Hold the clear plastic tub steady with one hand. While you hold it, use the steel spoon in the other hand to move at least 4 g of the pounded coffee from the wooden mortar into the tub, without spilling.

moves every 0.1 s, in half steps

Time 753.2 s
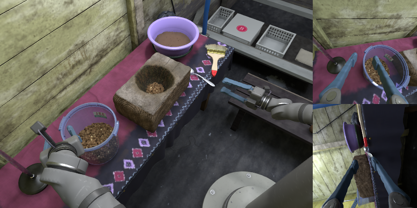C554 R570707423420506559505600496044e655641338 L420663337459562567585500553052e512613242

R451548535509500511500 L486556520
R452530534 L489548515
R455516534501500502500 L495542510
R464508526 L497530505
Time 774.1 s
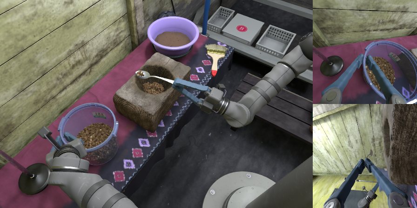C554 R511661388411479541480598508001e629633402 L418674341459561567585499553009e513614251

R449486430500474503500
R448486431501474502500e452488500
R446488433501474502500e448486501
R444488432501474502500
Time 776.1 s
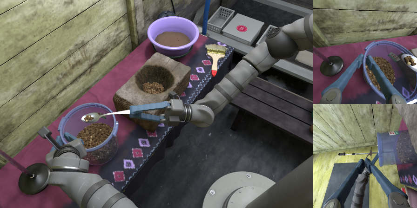C554 R474658355403476489477597496000e595623394 L418674341459561567585499553009e513614251

R501498502503500497500
R501494502506502492500
R500486500511502485500e505478546
R500480497517500477500
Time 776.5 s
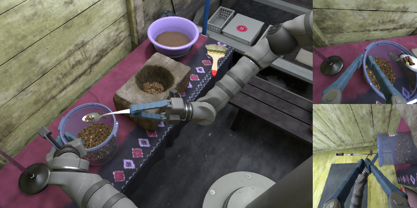C554 R474657355403481489481598499000e596621398 L418674341459561567585499553009e513614251

R497474497522498470500
R496470495524496466500
R493468495525496465500
R492468494527494463500
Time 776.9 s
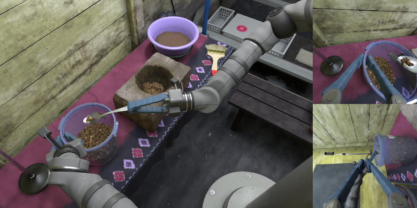C554 R473652355401503487501599513000e596614409 L418674341459561567585499553009e513614251

R491470492527494461500
R488472492527492461500e445400546
R484474490527492458500
R481476493527490458500
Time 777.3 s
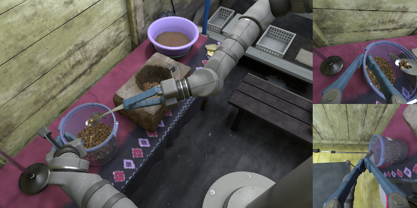C554 R470647354405526485522593528000e589600417 L418674341459561567585499553008e513614251

R479478492527490455500
R478480493526490454500
R475482495524490455500
R473484497524490455500
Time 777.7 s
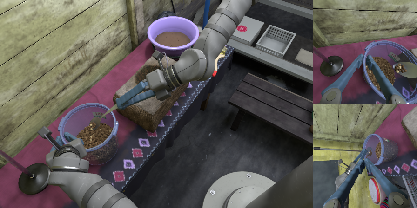C554 R467644352415551485541581543000e575576417 L418674341459561567585499553009e513614251

R470484497523488459500
R470484497521488460500
R473486497518490469500
R480488499511494477500
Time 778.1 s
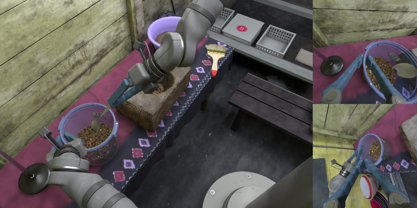C554 R462642352427567486552567553000e563551404 L418674341458561567585499553008e513614251

R487492498507496486500e479448452
R494496500e492478478
hold
hold
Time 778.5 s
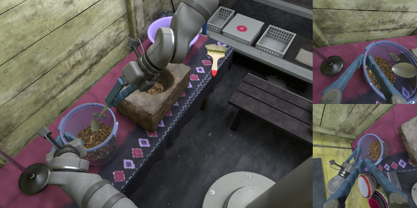C554 R461641352432572487555562556000e561544398 L418674341458561567585499553008e513614251

hold
hold
hold
R507492505498502501500
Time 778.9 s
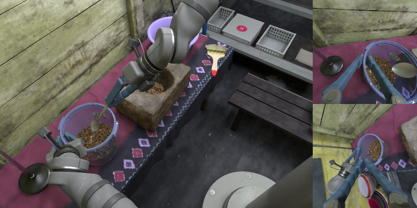C554 R461641352432572487555562556000e561544398 L418674341459561567585499553008e513614251

R515482511497506500500e515500529
R531464523496510501500e529496554
R544452536494514500500e540484566
R559448552492516499500e551476580
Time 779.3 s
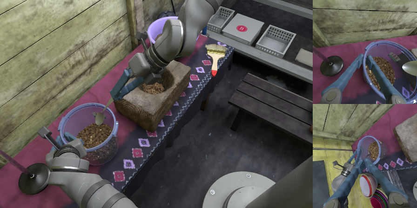C554 R466635356431571489558564551000e564544405 L418674341459561567585499553008e513614251

R571454566489520499500e561476585
R581468580486524499500e570486593
R588482591486528499500
R591494598486528499500
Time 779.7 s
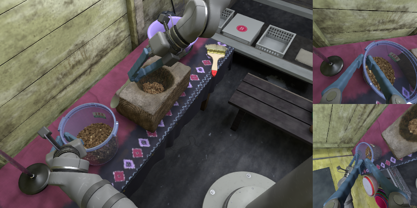C554 R478630367430571493563566540000e576541420 L418674341459561567585499553008e513614251

R593506600486530499500
R594518598483530499500
R593524597483530499500
R593530597484530500500
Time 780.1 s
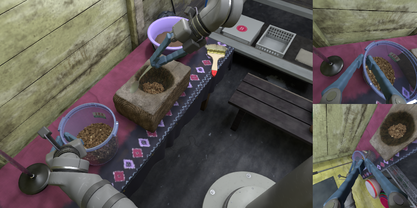C554 R495632385429571499569569520000e592545435 L418674341459561567585499553008e513614251

R590534597486530499500e602536562
R589544592486528499500e600540553
R584554586487526501500e596544543
R579570575489524499500
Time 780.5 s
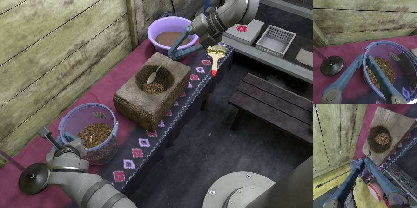C554 R510640400430571505571570503000e609552445 L418674341459561567585499553008e513614251

R568584563492520499500
R550596544493514498500
R532602528495510497500
R515600511496506493500
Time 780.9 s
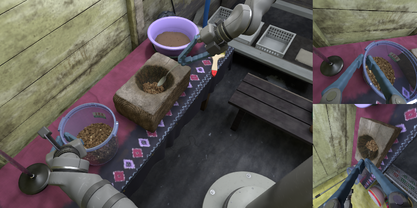C554 R518656407431572508572569494000e618563447 L418674341458561567585499553008e513614251

R503592503498502491500
R493574498499500493500
R490556498500500494500
R492542497500500500500e482526489
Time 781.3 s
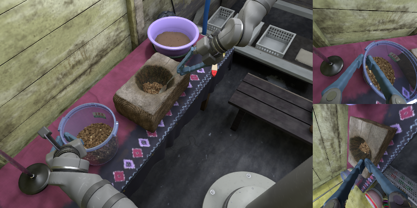C554 R517668407434575507575566493000e615570445 L418674341459561567585499553008e513614251

R495534497501500507500
R497532497502500520500
R500530497504500529500
R500528500502500533500
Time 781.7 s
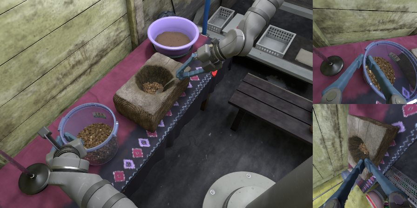C554 R517673407427568508568573494000e617578443 L418674341459561567585499553008e513614251

R496522501502500533500
R491516505501500528500
R488510508503500524500
R487506509503500524500
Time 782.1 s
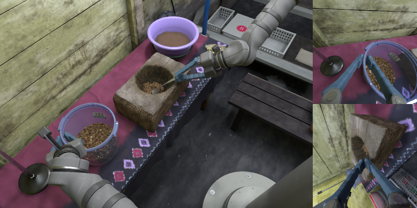C554 R515676408417556509556583495000e624590441 L418674341459561567585499553008e513614251

R488504511503500524500
R492504512501500526500
R494502511502500527500
R498502510504500529500e525544480
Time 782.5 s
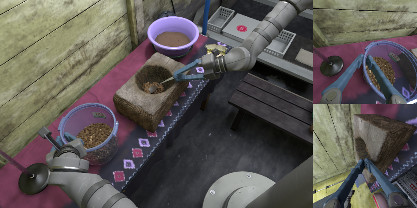C554 R514677410410543510543590496000e628597438 L418674341459561567585499553008e513614251

R498500507502500530500
R498500504502500530500
R498498501502500530500
R498498501504500529500
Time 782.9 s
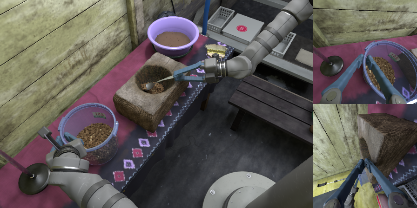C554 R513677410404528510527596498000e632604435 L418674341459561567585499553008e513614251

R498496501502500527500
R498494501502500527500
R499494498501500526500
R499492498501500523500
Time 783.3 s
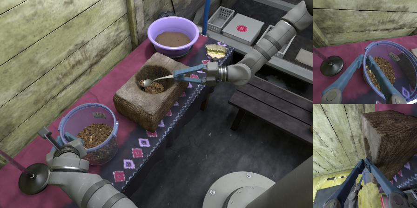C554 R513676411401513510513599499000e632610431 L418674341459561567585499553008e513614251

R500488500501500523500
R509480498501500523500
R517472498503500524500
R527462498502502527500
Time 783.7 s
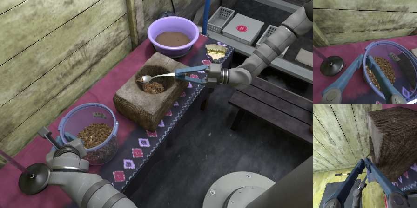C554 R514673410401502510502600500000e633613428 L418674341459561567585499553008e513614251

R531456496504500529500
R528454489501500528500
R517454477501498526500
R495460461500496521500e488514486
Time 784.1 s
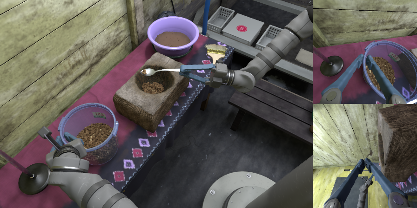C554 R519665408402485510485599501000e636615426 L418674341459561567585499553008e513614251

R475468445500494516500e471514483
R456476432501494510500e458516476
R444482421502492506500
R439484415501492504500
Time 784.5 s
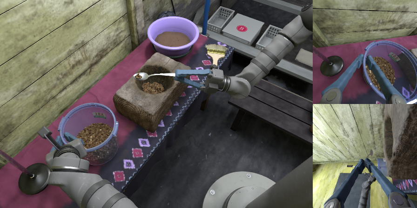C554 R511661397402479506479598501001e630618423 L418674341459561567585499553008e513614251

R435484413500492503500
R435486413500492503500
R433486415500492500500
R432490416500490500500e436510460
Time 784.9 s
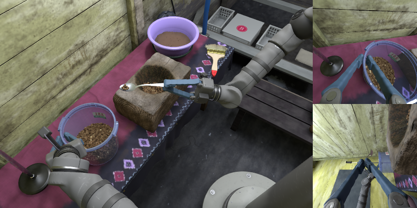C554 R500658383403477502477597500001e621621416 L418674341459561567585499553008e513614251

R430492417500490500500e431506457
R428496417500490500500
R425498420500490500500
R426500421500490500500
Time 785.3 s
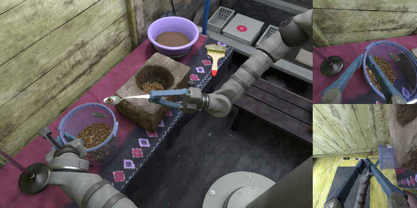C554 R488658369403476496476597499000e609623408 L418674341459561567585499553008e513614251

R427500426500490500500
R434502433502492499500
R441502442500494497500
R456502456500494497500
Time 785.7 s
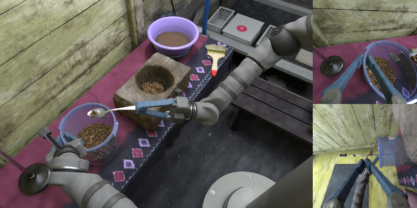C554 R477658358403477491477597498000e599623398 L418674341459561567585499553008e513614251

R468502470
R483500483500498500500
hold
hold
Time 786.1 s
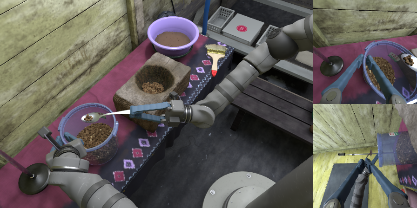C554 R474658355403477490477597498000e595623394 L418674341459561567585499553009e513614251

hold
hold
hold
hold
